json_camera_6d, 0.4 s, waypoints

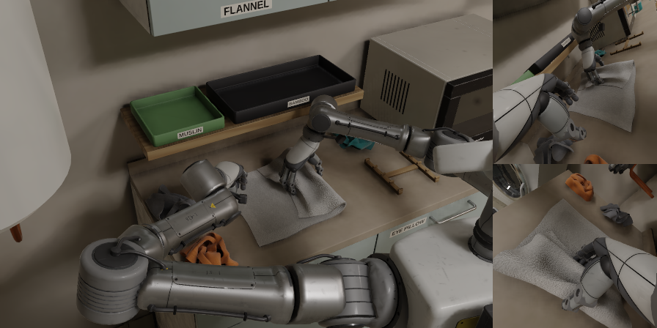R 179 53 1511, 26 70 67, -87 46 -14, 81, tips 11 2 134, 25 100 135, 7 100 135, -11 99 132. L -29 84 1285, 8 62 78, -30 76 -58, 59, tips 12 -13 134, 25 -89 136, 7 -89 135, -12 -89 131. Base. Camera 996, -1 -80 -61
{"right": {"position": [0.179, 0.053, 1.511], "rotation": [0.411, 0.550, -0.728, -0.875, 0.462, -0.144], "gripper": 0.081, "thumb": [0.011, 0.002, 0.134], "index": [0.025, 0.100, 0.135], "middle": [0.007, 0.100, 0.135], "ring": [-0.011, 0.099, 0.132]}, "left": {"position": [-0.029, 0.084, 1.285], "rotation": [0.952, 0.182, -0.248, -0.296, 0.762, -0.576], "gripper": 0.059, "thumb": [0.012, -0.013, 0.134], "index": [0.025, -0.089, 0.136], "middle": [0.007, -0.089, 0.135], "ring": [-0.012, -0.089, 0.131]}, "base": [0.000, 0.000, 0.000]}

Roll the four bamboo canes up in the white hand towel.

{"right": {"position": [0.176, 0.054, 1.509], "rotation": [0.415, 0.550, -0.725, -0.861, 0.496, -0.117], "gripper": 0.065, "thumb": [0.011, 0.009, 0.134], "index": [0.025, 0.096, 0.136], "middle": [0.007, 0.097, 0.135], "ring": [-0.011, 0.100, 0.131]}, "left": {"position": [-0.029, 0.084, 1.286], "rotation": [0.951, 0.182, -0.248, -0.296, 0.762, -0.576], "gripper": 0.059, "thumb": [0.013, -0.013, 0.134], "index": [0.025, -0.089, 0.136], "middle": [0.007, -0.089, 0.135], "ring": [-0.011, -0.090, 0.131]}, "base": [0.000, 0.000, 0.000]}
